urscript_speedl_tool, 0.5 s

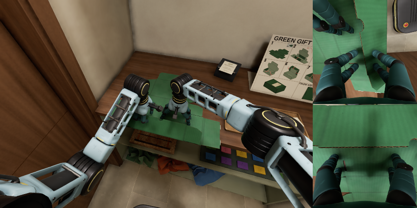R 97 592 412, 0 100 1, -96 0 28, 112, tips 19 -66 131, 19 67 131, -19 67 131, -19 -66 131. L -50 553 398, 7 98 16, -42 17 -89, 30, tips 19 23 131, 19 -23 131, -19 -23 131, -19 28 132. Base. Head 10 50. Camera 1426, 0 77 64, 100 0 0

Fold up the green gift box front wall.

speedl(in_tool([-0.002, 0.000, 0.001, 0.00, 0.00, 0.00]), a=5) # right
rq_move(22) # right
set_thumb([0.000, 0.002, 0.002]) # right
set_index([0.000, 0.000, 0.000]) # right
set_middle([0.000, -0.002, 0.000]) # right
set_ring([0.000, 0.000, 0.000]) # right
speedl(in_tool([0.005, 0.022, -0.074, 0.15, 0.00, 0.00]), a=5) # left
rq_move(187) # left
set_thumb([0.000, 0.000, 0.000]) # left
set_index([0.000, 0.000, 0.000]) # left
set_middle([0.000, 0.000, 0.000]) # left
set_ring([0.000, -0.009, -0.003]) # left
set_base([0.000, 0.000, 0.000])
set_head([0.00, 0.00])
